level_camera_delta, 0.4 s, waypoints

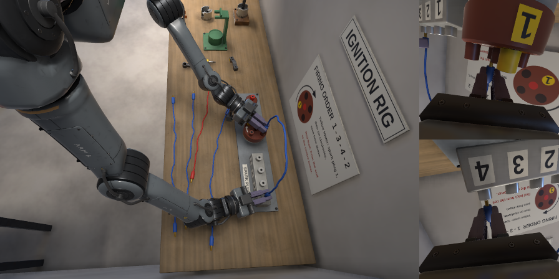R 250 809 171, 95 14 28, -28 0 96, 14. L 262 780 434, 80 21 -57, 58 0 81, 14. Base. Camera 925, 5 90 43, 100 -6 0

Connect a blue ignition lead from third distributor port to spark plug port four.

R500504500500500501486 L500504500501500501486 B500500500
